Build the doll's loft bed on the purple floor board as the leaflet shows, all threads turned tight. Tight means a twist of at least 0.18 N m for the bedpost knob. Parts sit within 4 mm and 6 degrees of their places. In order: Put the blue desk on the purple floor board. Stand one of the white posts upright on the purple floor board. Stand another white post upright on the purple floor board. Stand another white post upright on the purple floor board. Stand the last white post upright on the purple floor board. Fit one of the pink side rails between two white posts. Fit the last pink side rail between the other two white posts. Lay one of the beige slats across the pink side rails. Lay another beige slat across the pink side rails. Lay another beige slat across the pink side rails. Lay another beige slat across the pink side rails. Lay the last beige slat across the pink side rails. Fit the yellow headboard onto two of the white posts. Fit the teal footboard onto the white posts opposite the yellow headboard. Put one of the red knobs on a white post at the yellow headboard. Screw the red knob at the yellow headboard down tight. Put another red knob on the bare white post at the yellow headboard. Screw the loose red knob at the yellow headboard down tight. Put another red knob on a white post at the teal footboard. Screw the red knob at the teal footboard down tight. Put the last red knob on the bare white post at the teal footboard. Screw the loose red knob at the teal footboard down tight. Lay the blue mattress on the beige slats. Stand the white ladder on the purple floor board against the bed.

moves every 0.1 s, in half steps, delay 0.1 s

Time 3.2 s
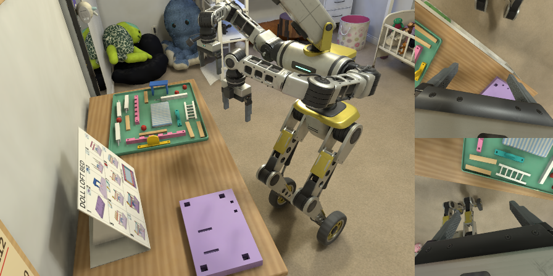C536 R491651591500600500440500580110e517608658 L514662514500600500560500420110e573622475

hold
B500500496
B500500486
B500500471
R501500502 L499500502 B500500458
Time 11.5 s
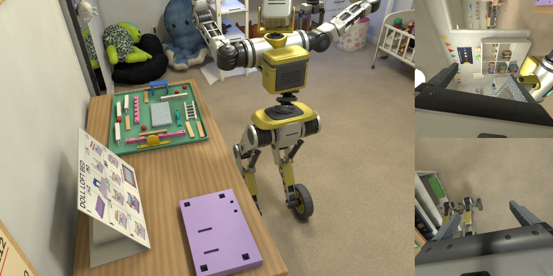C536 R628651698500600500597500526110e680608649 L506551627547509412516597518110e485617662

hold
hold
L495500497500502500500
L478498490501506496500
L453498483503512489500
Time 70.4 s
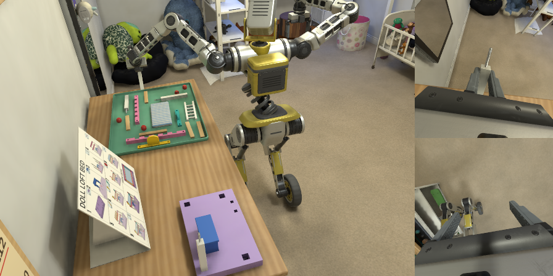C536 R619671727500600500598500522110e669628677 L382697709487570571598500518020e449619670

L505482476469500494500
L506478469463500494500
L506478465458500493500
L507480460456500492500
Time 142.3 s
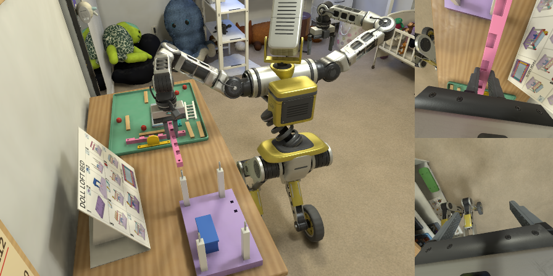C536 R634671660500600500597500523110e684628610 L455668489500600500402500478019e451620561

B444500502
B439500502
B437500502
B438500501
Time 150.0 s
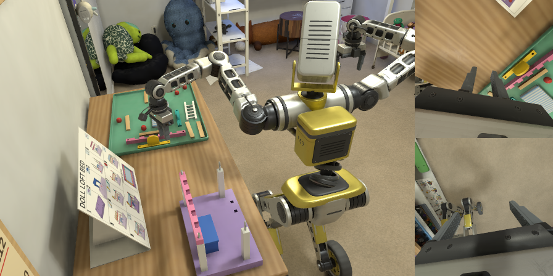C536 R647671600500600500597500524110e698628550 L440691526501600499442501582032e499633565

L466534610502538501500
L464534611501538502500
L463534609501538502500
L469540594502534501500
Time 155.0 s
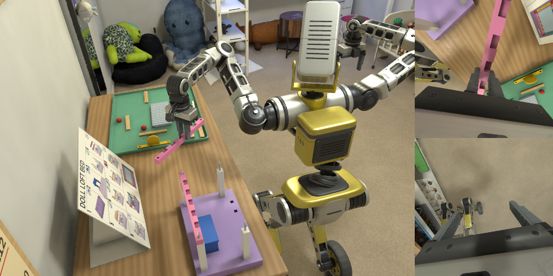C536 R647671600500600500597500524110e698628550 L465674497500600501415499553019e502621559

L548476394498464499500e452460435
L552486395498464501500
L559494395498464501500
L566498399498464499500
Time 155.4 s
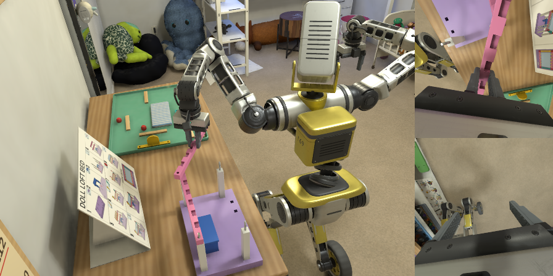C536 R647671600500600500597500524110e698628550 L476669475499600501404499528019e492612545

L571498402497462497500
L569496401498462499500
L562496400498464499500
L551498410498468499500
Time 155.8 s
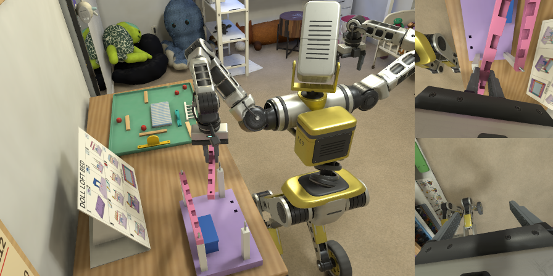C536 R647671600500600500597500524110e698628550 L491668453499600501400499500019e483605524

L541502425498474499500
L528506446498482499500
L519512465498488499500
L509512481498492499500
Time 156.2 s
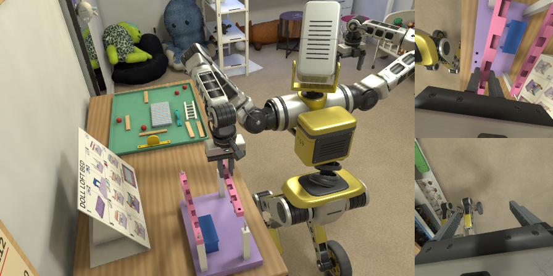C536 R647671600500600500597500524110e698628550 L500669438499600501402499481019e481602506

L503508491
hold
hold
L500500500
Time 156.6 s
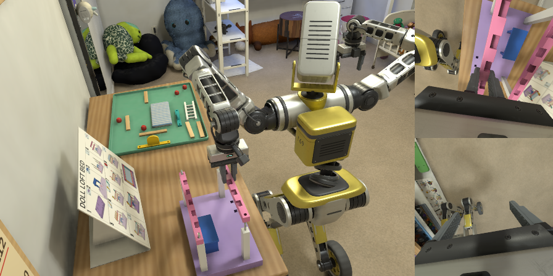C536 R647671600500600500597500524110e698628550 L501671435500600500403500477019e481602503

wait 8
L500504500499500498500
L501510502
L501512502
L500510500
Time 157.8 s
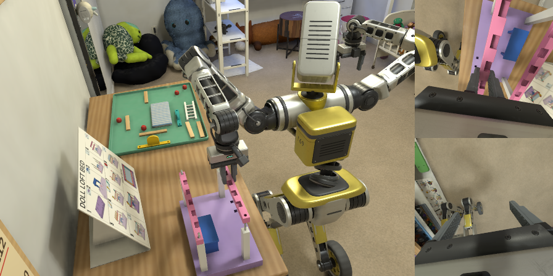C536 R647671600500600500597500524110e698628550 L501672435500600500403500477019e480603503

L500510500
L500510500
hold
hold
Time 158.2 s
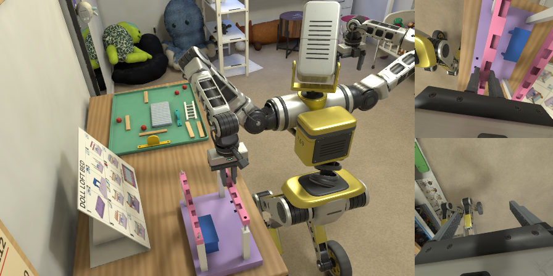C536 R647671600500600500597500524110e698628550 L501674435500600500403500477019e480603502

hold
L500510500
L501518502
L501522502
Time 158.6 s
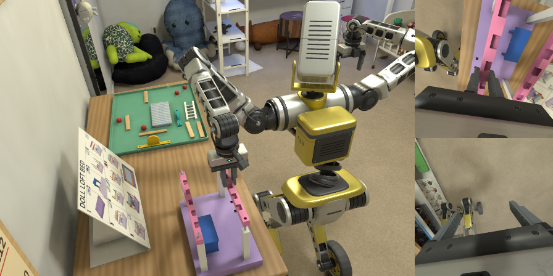C536 R647671600500600500597500524110e698628550 L501676435500600500403500477019e480603502

L500522500
L500522500
L500520500
L500514500
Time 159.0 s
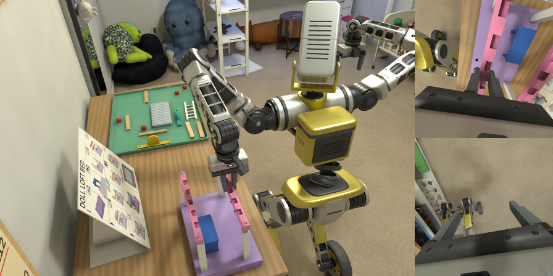C536 R647671600500600500597500524110e698628550 L502680435500600500403500477019e479604501

L500510500
hold
hold
L500502500500500500515
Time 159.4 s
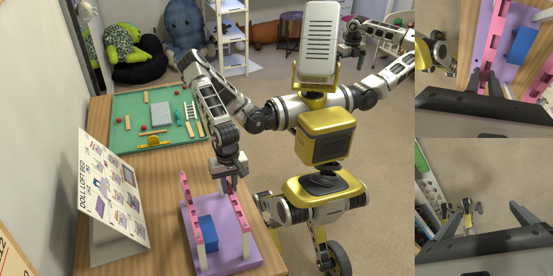C536 R647671600500600500597500524110e698628550 L502683435500600500403500477019e479604500

hold
hold
hold
L500496500
L500478500
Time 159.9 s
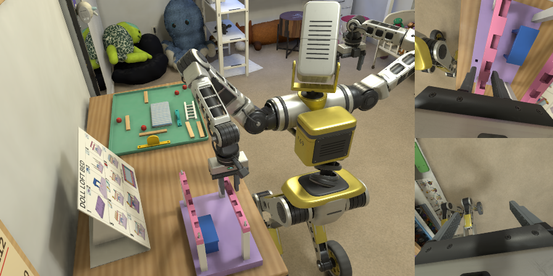C536 R647671600500600500597500524110e698628550 L502683435500600500403500477034e479604500

L495460506500502500500
L483454528500518500500
L468456553500534500500
L452466579500550500500
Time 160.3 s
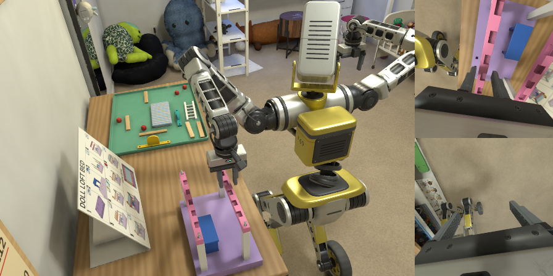C536 R647671600500600500597500524110e698628550 L500676438500600500402500483034e480603505

L440478595502562499500
L428492596502568499500
L418506591502566499500
L417518587502564501500
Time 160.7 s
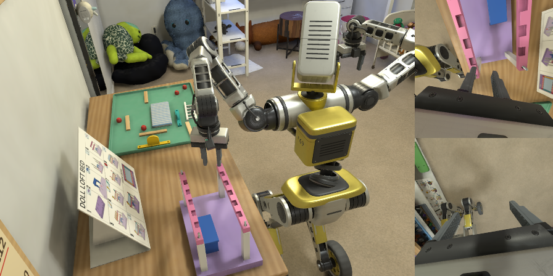C536 R647671600500600500597500524110e698628550 L489670454501600499402501520034e487604528

L420528588502562501500
L428532594502560501500
L436532600501560502500
L448532607501562502500
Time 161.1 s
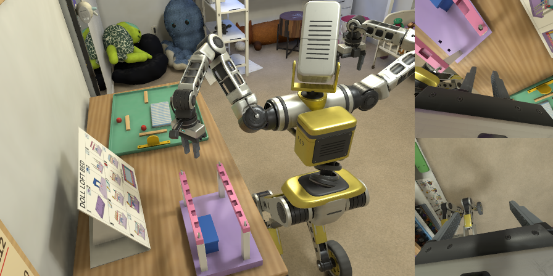C536 R647671600500600500597500524110e698628550 L470676476502600499427502568034e495608543

L456532611502566501500e556506540
L460534612504568501500e552504528
L459534610502568501500e540508524
L450534606502568501500
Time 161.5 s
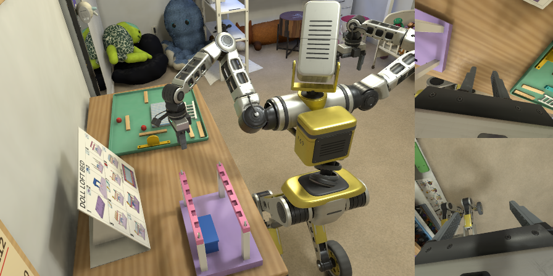C536 R647671600500600500597500524110e698628550 L460683500501600499468502595034e506611553

L441534603503566503500
L436534602502566501500
L434532603502566501500
L435532605504566501500
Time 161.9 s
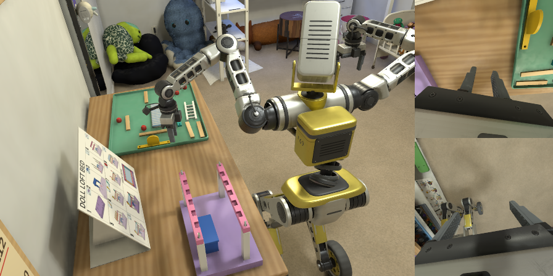C536 R647671600500600500597500524110e698628550 L450690520501600499512501599034e508614557

L436532602502566501500
L436532602502564501500
L434534603502564501500
L434536603502566501500
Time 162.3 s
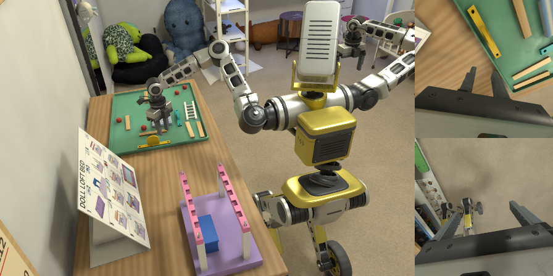C536 R647671600500600500597500524110e698628550 L435698545501600498563501578034e501621559

L438538600504564501500
L443536590505558503500
L449532575503550503500
L459524560502538501500
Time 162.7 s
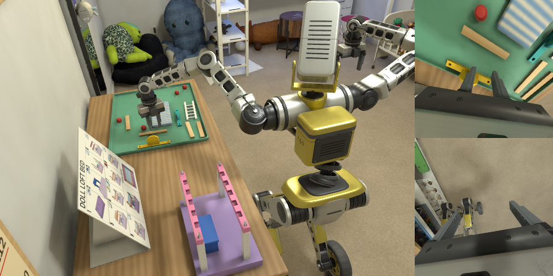C536 R647671600500600500597500524110e698628550 L422707566501600499592500540034e490631559

L469516544502526501500
L482508524502514501500
hold
hold
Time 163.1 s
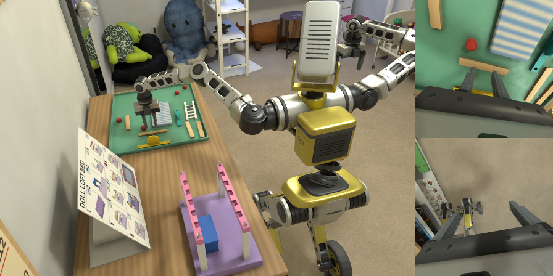C536 R647671600500600500597500524110e698628550 L415711576501600499598500520034e483640557

hold
hold
B501500500
B506500500
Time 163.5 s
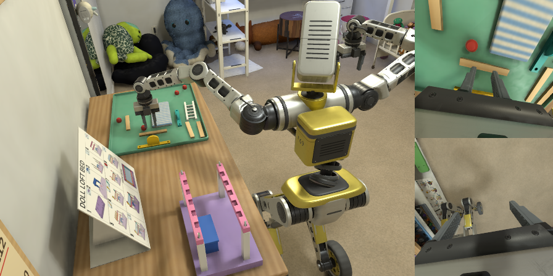C536 R647671600500600500597500524110e698628551 L415711576500600500598500519034e483640557

B515500500
B526500500
B536500500
B545500500
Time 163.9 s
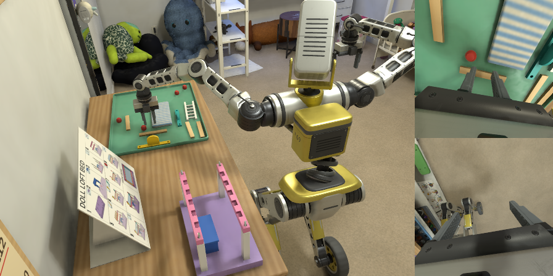C536 R645671608500600500597500524110e697628556 L413711584500600500598500519034e481639563

B552500500
B558500500
B562500501
B565500501
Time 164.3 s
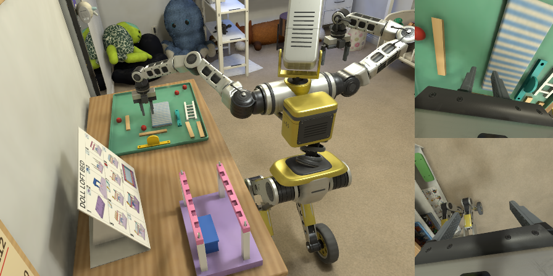C536 R640671628500600500597500524110e691628578 L408711604500600500598500519034e476639585

B566500500
B565500500
B562500500
B558500500
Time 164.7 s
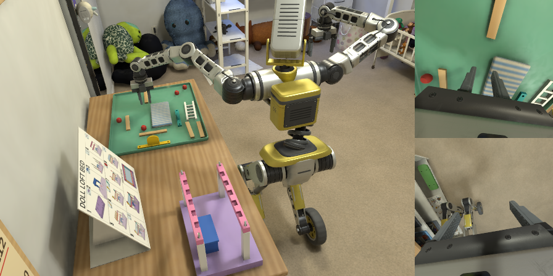C536 R632671660500600500597500524110e684628607 L400711635500600500598500520034e469639613

B553500500
B545500500
B536500500
B527500500
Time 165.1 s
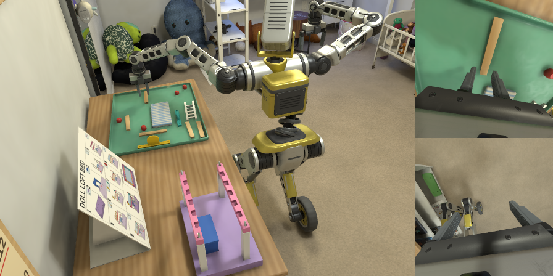C536 R627671681500600500597500524110e679628630 L395711657500600499598500520034e463640636

B517500500
hold
hold
hold
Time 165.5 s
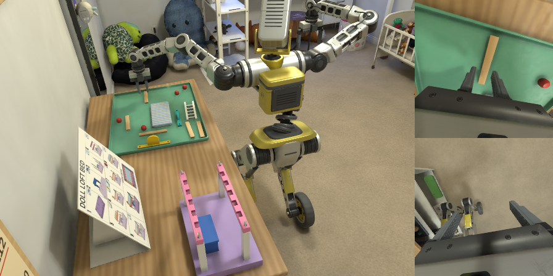C536 R626671687500600500597500524110e677628638 L394711663500600499598500520034e461640644

hold
hold
hold
L505510511500502500500
L508518519
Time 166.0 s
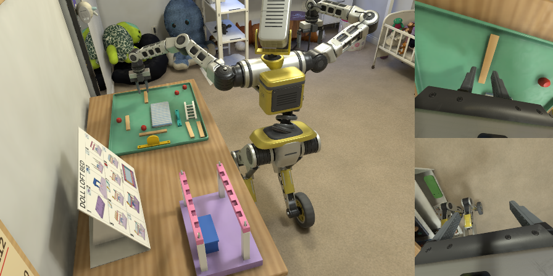C536 R626671687500600500597500524110e677628637 L394711662500600500598500520034e461639644

L506516515
L502508508
L501504502
L500502500
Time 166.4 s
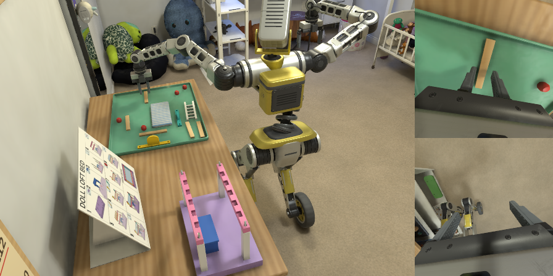C536 R626671687500600500597500524110e677628637 L395714665500600500598500519034e462642645

hold
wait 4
L501500498
hold
hold
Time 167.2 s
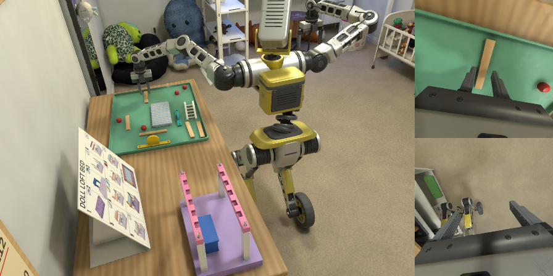C536 R626671687500600500597500524110e677628637 L395714665500600500598500519034e462642645

hold
L498510501500502500500
L498522499
L499526498
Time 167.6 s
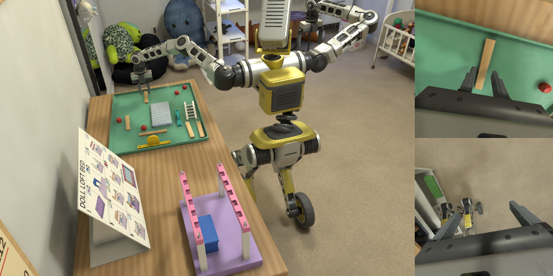C536 R626671687500600500597500524110e677628637 L395716665500600500598500518034e462642645

L500524500
L500520500
L500514500
hold
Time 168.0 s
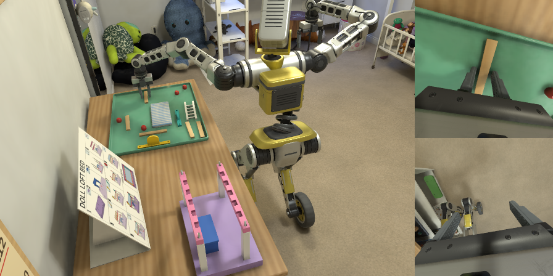C536 R626671687500600500597500524110e677628637 L395721665500600500598500518034e461645645

hold
hold
L500500500501500502466
hold
hold
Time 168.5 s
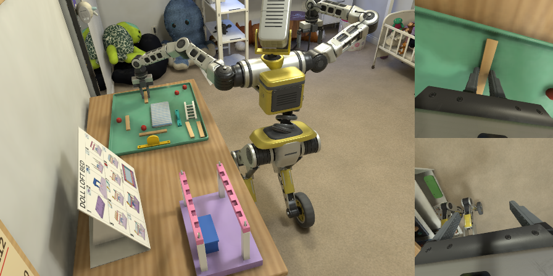C536 R626671687500600500597500524110e677628637 L395721665500600500598500518022e461645645

hold
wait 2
L500478500
L501458498500498500500
L508446483502484499500
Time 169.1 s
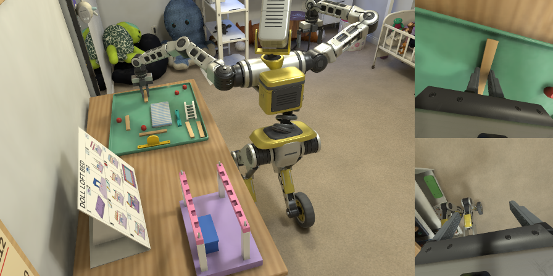C536 R626671687500600500597500524110e677628637 L395718665499600500598501518019e462644645

L515448466502468499500
L525458449502450499500
L532472438501436498500
L534480432501430498500
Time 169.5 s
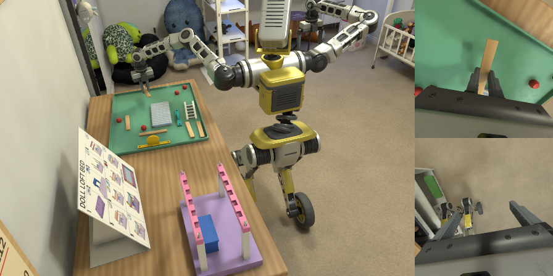C536 R626671687500600500597500524110e677628637 L399708656499600502589500546019e467634646

L533480430502430499500
L534478432502430499500
L534478432501430498500
L534480432501430498500
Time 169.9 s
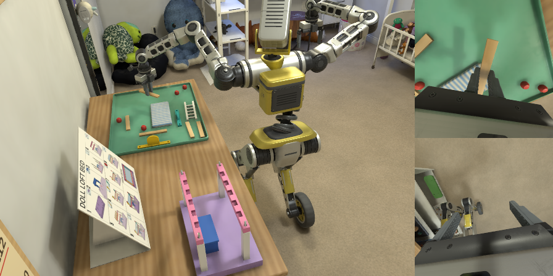C536 R626671687500600500597500524110e677628637 L407703641499600504552498585019e475626646

L534480432503430497500
L534478432503432497500
L533478430503432495500e512480492
L534480432503430495500e508482491
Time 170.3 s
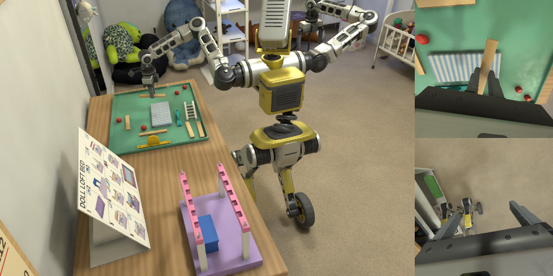C536 R626671687500600500597500524110e677628637 L414699626498600505501495600019e480622646

L534480432503430495500
L534478432503432495500
L534480432503432495500
L533480430503430495500
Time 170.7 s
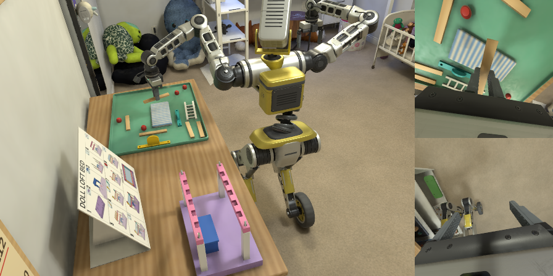C536 R626671687500600500597500524110e677628637 L421694612498600507455493589019e481619644

L533480430502430493500
L534480432502432493500
L534480432503432495500
L534478432505430494500
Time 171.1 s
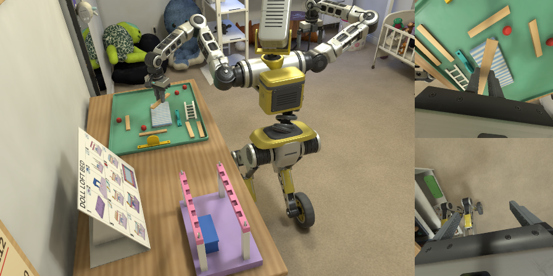C536 R626671687500600500597500524110e677628637 L429689595498600509412494548019e479618642

L534478432504430493500
L532480432503432491500e465494473
L532480432504432493500
L533480430504432493500
